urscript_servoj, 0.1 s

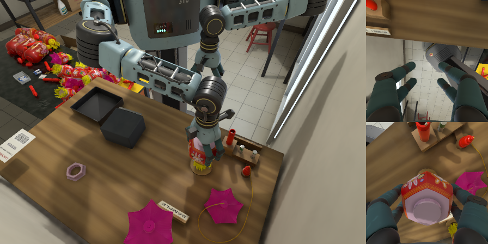R joints 98 7 -107 64 105 -79 39, 542 -16 919, -1 0 -100, 96 27 -1, 81, tips 19 -49 131, 19 49 131, -19 49 131, -19 -48 131. L joints 105 37 -98 135 -81 82 -32, 294 75 961, 0 0 -100, -63 -78 0, 42, tips 19 29 131, 19 -29 131, -19 -29 131, -19 30 131. Torso joints 673. Base. Camera 854 -159 1465, -61 16 -78, 26 97 -1
servoj([1.7113, 0.1267, -1.8719, 1.1218, 1.8249, -1.3828, 0.6795]) # right
rq_move(69) # right
set_thumb([0.019, -0.049, 0.131]) # right
set_index([0.019, 0.049, 0.131]) # right
set_middle([-0.019, 0.049, 0.131]) # right
set_ring([-0.019, -0.048, 0.131]) # right
servoj([1.8362, 0.6414, -1.7142, 2.3571, -1.4063, 1.4336, -0.5596]) # left
rq_move(158) # left
set_thumb([0.019, 0.029, 0.131]) # left
set_index([0.019, -0.029, 0.131]) # left
set_middle([-0.019, -0.029, 0.131]) # left
set_ring([-0.019, 0.030, 0.131]) # left
set_torso([0.673])
set_base([0.000, 0.000, 0.0000])

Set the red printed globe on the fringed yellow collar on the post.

servoj([1.6860, 0.1199, -1.8888, 1.1146, 1.8141, -1.3525, 0.6794]) # right
rq_move(102) # right
set_thumb([0.019, -0.031, 0.131]) # right
set_index([0.019, 0.021, 0.130]) # right
set_middle([-0.019, 0.021, 0.130]) # right
set_ring([-0.019, -0.020, 0.129]) # right
servoj([1.8368, 0.6423, -1.7132, 2.3557, -1.4042, 1.4345, -0.5617]) # left
set_index([0.019, -0.030, 0.131]) # left
set_middle([-0.019, -0.030, 0.131]) # left
set_base([0.000, 0.000, 0.0001])
